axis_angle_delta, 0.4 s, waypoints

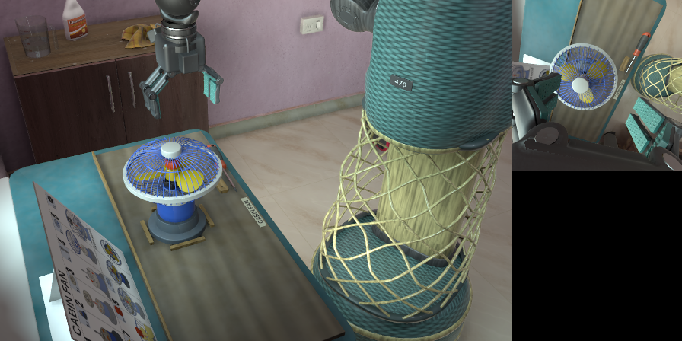R 740 -196 303, 0 -2 -100, -94 33 0, 112. Camera 1384 551 864, -61 -53 -59, -66 75 2

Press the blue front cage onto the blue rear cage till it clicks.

position: -2.0 -0.2 1.6; rotation: -0.11 0.99 0.11 0.6
